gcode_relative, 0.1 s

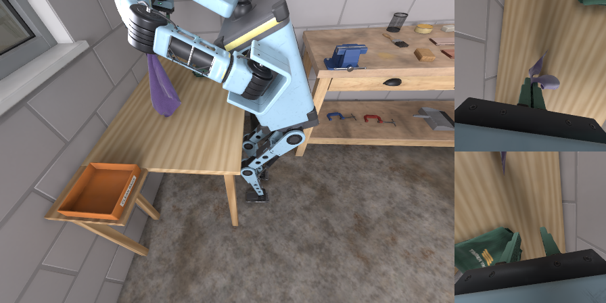R 558 -299 1147, 26 0 -97, 97 0 26, 40. L 558 -41 1152, 26 -14 -96, -97 0 -26, 2. Base. Camera 49 820 1481, 14 -62 -77, -99 -12 -8

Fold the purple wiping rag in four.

T1 G91 G1 X-2.1 Y-7.5 Z3.3 A1.7 B0.0 C-0.8 S40.5
T2 G91 G1 X1.6 Y-2.3 Z7.7 A-0.2 B-0.7 C-0.2 S0.0
